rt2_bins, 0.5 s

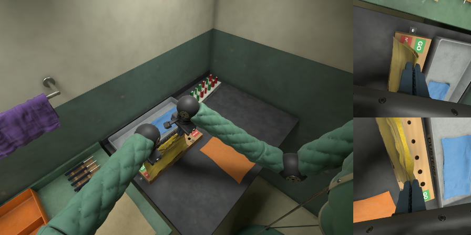R 691 34 156, 23 0 -97, 97 -1 23, 3. L 691 230 156, 23 0 -97, 97 0 23, 2. Base. Camera 291 411 854, 51 -45 -73, -70 -71 -4

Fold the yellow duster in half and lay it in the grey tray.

0 183 127 124 128 133 128 244 184 127 124 129 134 128 255 128 128 128
